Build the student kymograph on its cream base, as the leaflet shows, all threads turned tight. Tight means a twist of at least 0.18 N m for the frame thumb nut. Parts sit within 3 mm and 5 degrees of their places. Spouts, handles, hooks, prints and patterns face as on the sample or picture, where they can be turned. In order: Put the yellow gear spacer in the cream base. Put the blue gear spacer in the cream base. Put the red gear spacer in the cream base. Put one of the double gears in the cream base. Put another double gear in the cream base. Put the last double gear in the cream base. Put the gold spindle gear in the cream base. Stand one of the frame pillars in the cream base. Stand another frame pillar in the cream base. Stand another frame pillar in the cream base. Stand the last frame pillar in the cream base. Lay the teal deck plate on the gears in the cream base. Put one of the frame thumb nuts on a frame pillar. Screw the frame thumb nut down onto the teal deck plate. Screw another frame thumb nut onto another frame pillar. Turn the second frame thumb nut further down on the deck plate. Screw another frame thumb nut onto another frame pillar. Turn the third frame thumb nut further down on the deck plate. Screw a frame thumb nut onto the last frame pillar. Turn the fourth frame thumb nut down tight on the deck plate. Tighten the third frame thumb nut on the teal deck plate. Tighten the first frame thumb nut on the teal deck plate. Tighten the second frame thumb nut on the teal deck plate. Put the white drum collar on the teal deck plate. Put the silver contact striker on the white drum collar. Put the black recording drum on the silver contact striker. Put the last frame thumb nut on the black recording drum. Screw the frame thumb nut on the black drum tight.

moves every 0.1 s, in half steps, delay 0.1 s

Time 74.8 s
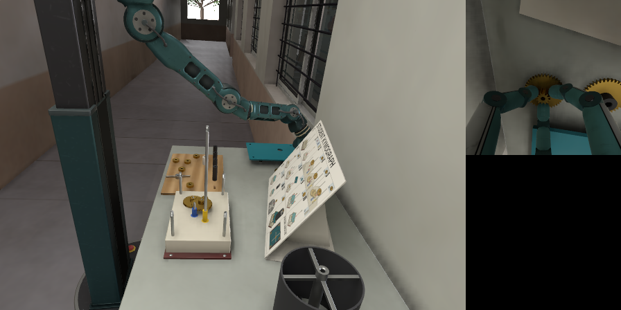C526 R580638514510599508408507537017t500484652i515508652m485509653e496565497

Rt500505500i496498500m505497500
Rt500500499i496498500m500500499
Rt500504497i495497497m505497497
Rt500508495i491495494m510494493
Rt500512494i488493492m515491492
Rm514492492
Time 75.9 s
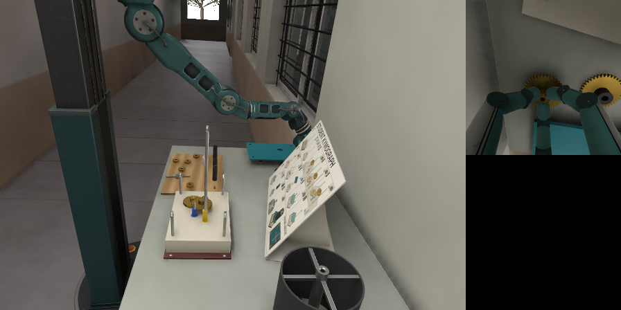C526 R580634515511599508408507539011t500486652i511507651m487507652e495566497

R485440560500534500500
R480442573500542500500
R474446572498544500500
R462454541498538500500
R451464500500528500500
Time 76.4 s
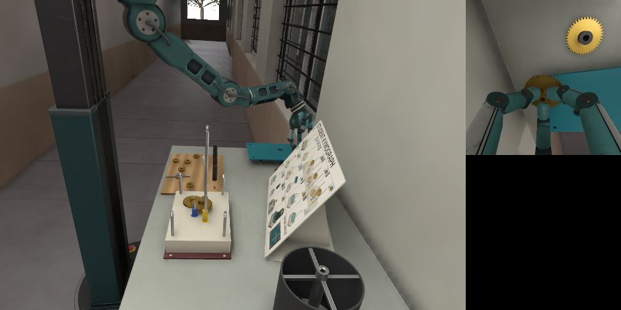C526 R574617531513599504426508567011t500487652i511507651m487507652e494561510

R438476456500516500500
R429482429500508502500
R426484416500506502500
R426484415500506500500
R426486415500504502500m513491492
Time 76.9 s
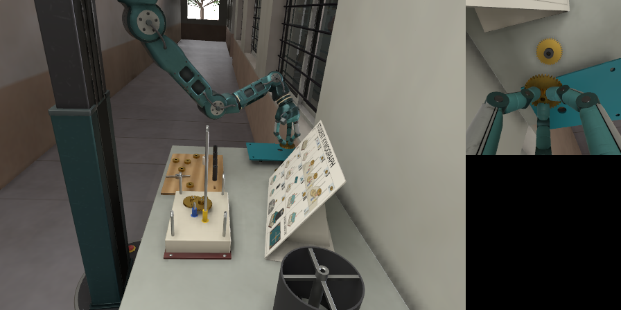C526 R559611519514599502435508576011t500487652i511507651m487507652e483575503

R428486415500504502500m513491492
R428486415500504502500m513491492
R426486415498504502500m513491492
R426484415498506502500m513491492
R426484415m513491492
